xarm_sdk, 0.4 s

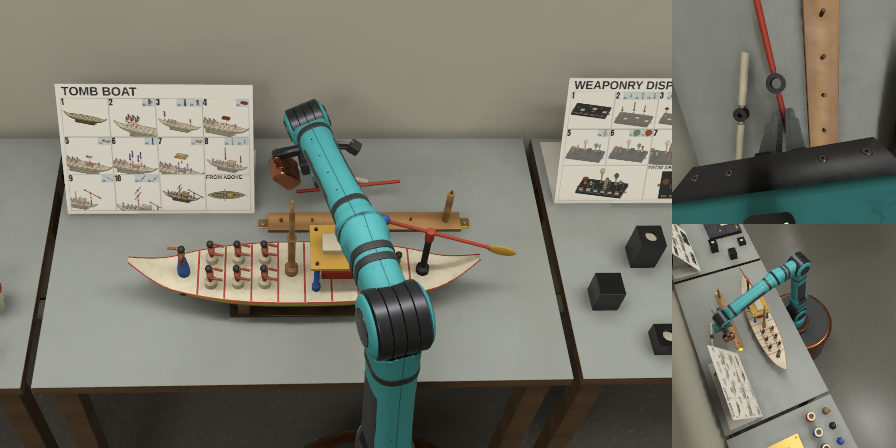R 673 -13 60, -2 -24 -97, -100 6 0, 7. Camera -588 331 1696, 57 -17 -81, -22 -97 5
arm.set_servo_cartesian([672.8, -12.9, 60.4, 179.9, -14.0, -93.3])
arm.set_gripper_position(51)

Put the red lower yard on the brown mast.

arm.set_servo_cartesian([638.0, 31.0, 164.2, 179.9, -14.1, -72.7])
arm.set_gripper_position(0)
